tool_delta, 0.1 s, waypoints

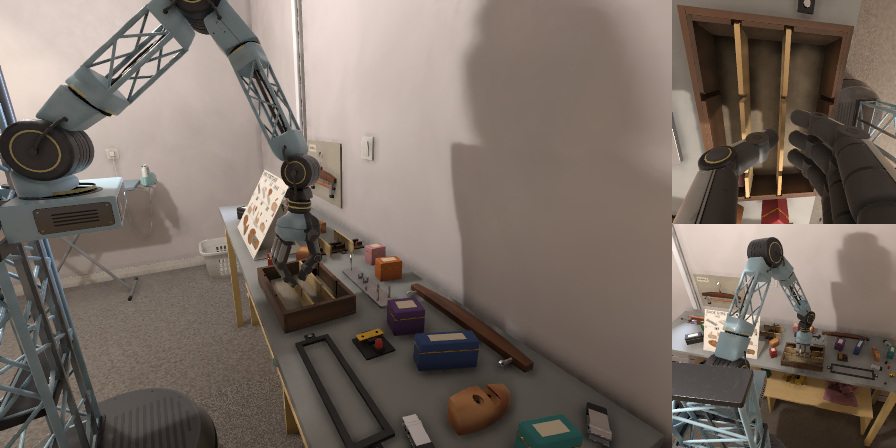R -116 388 791, -10 99 -4, -89 -11 -43, 13, tips 0 -20 176, 30 17 178, 0 16 178, -30 17 178. Camera 463, 0 30 95, 100 2 0

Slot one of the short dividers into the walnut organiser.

R482491471500500500509t500496500i500504500m500505500r500505500
